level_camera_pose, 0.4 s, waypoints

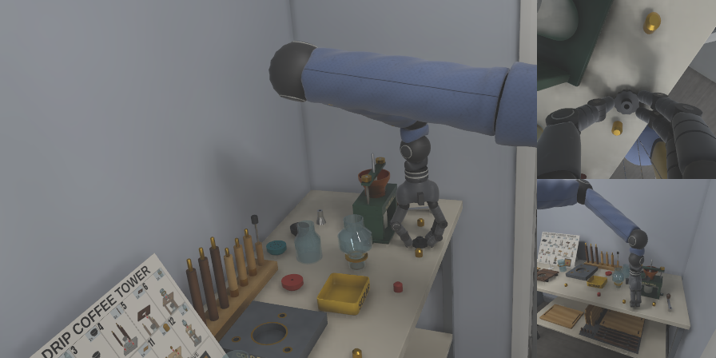R 309 817 1465, 1 100 0, 100 -1 -2, 36, tips 0 -31 177, 15 27 178, -15 27 178. Base. Camera 1620, -5 37 93, 99 13 0
R577704616501600500600499498036t500500500i500500500m500500500 B500500500

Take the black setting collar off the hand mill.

R577704616501600500600499498046t500495500i500506500m500506500
